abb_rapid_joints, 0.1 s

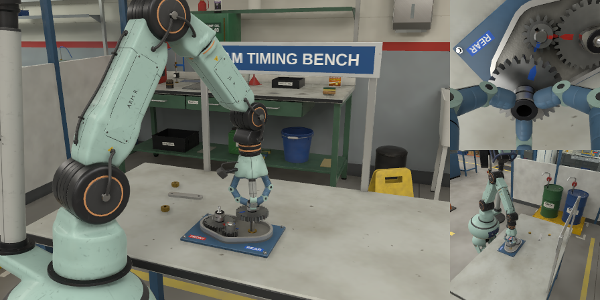R joints 13 17 117 -1 38 -50, 399 -107 90, 0 -4 -100, 79 61 -3, 21, tips 0 -19 131, 16 9 131, -16 8 132. Torso joints 276. Base. Camera -507 -695 581, 77 57 -29, 59 -80 -2
MoveAbsJ [13.2,16.7,116.8,-0.9,38.2,-49.8], vmax, fine, tool0;
g_MoveTo 20.8;
Set_thumb [0.0,-18.5,131.1];
Set_index [16.4,8.8,131.0];
Set_middle [-16.2,8.1,131.7];
Set_torso [276.0];
Set_base [0.0,0.0,0.0];

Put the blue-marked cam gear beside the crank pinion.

MoveAbsJ [13.2,17.3,117.1,-1.0,37.4,-49.8], vmax, fine, tool0;
g_MoveTo 6.2;
Set_thumb [0.0,-5.8,122.4];
Set_index [-3.5,-1.7,115.2];
Set_middle [4.7,-1.1,114.7];
